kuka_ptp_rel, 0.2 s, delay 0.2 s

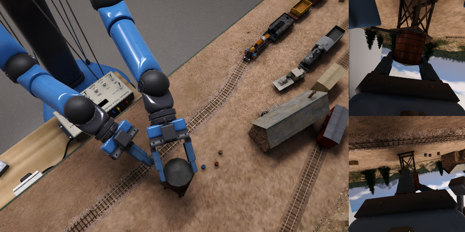R joints -6 34 80 9 -50 -10, 809 -106 78, 87 22 -44, -25 97 0, 0. L joints -18 64 29 23 -25 -24, 895 -80 140, 83 -43 -34, 46 89 0, 69. Torso joints 625. Camera 1006 -211 799, -31 31 -90, 70 72 1

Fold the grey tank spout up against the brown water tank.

R: PTP_REL {A1 -0.23, A2 0.06, A3 -2.09, A4 1.63, A5 7.21, A6 -1.37}
R: GRIP(0.4)
L: PTP_REL {A1 0.03, A2 -0.81, A3 2.08, A4 -0.93, A5 -1.17, A6 1.04}
L: GRIP(60.0)
